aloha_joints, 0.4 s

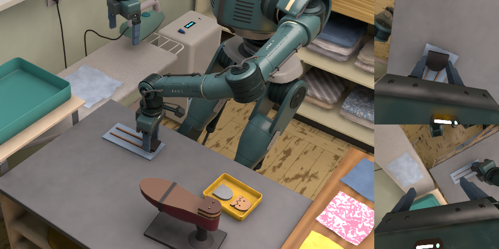R joints 89 52 -76 121 -84 101 -110, 375 -190 282, 0 0 -100, 0 100 0, 110. L joints 79 15 -111 86 81 -66 12, 439 37 29, 0 0 -100, 89 46 0, 47. Torso joints 377. Camera 1206 1000 1132, -53 -56 -64, -76 65 6
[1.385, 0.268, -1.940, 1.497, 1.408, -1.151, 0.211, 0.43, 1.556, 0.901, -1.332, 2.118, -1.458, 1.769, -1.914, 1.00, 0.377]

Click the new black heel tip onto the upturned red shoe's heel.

[1.411, 0.281, -1.938, 1.519, 1.426, -1.160, 0.228, 0.32, 1.549, 0.903, -1.337, 2.122, -1.468, 1.762, -1.914, 1.00, 0.381]
